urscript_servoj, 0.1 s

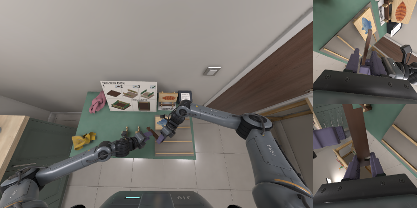R joints 54 30 -93 94 -64 18 -71, 251 -27 1051, -59 48 -65, 35 -57 -74, 29. L joints 6 52 -63 128 -15 -39 -38, 280 50 1070, 35 -57 -74, 60 -48 65, 30. Torso joints 775. Base. Head 0 69. Camera 216 0 1802, 36 0 -93, 0 -100 0
servoj([0.9442, 0.5317, -1.6218, 1.6329, -1.1124, 0.3078, -1.2451]) # right
rq_move(176) # right
servoj([0.1131, 0.9064, -1.1078, 2.2353, -0.2548, -0.6774, -0.6607]) # left
rq_move(173) # left
set_torso([0.775])
set_base([0.000, 0.000, 0.0000])
set_head([0.0005, 1.1995])

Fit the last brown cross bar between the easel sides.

servoj([0.9442, 0.5326, -1.6217, 1.6338, -1.1124, 0.3068, -1.2448]) # right
rq_move(255) # right
servoj([0.1135, 0.8990, -1.1090, 2.2293, -0.2540, -0.6792, -0.6625]) # left
set_base([0.000, 0.000, -0.0002])
